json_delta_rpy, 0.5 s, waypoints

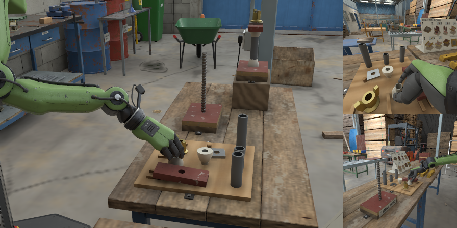R 477 -406 41, 47 24 -85, 45 -89 0, 17, tips 15 24 124, 15 69 125, 6 44 74, -10 40 66. Base. Camera 194 -1274 530, 28 88 -38, 95 -31 -1

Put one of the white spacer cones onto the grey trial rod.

{"arm": {"position": {"x": -1.0, "y": -2.4, "z": -0.2}, "rotation": {"roll": 0.1, "pitch": 0.1, "yaw": 0.0}, "grip": 0.08, "thumb": {"thumb_x": 0.1, "thumb_y": 7.2, "thumb_z": 0.0}, "index": {"index_x": 0.1, "index_y": -6.3, "index_z": 0.1}, "middle": {"middle_x": -0.1, "middle_y": 0.0, "middle_z": 0.1}, "ring": {"ring_x": 0.0, "ring_y": 0.0, "ring_z": 0.1}}, "base": {"forward": -0.1, "left": 0.0, "turn_left": 0.0}}
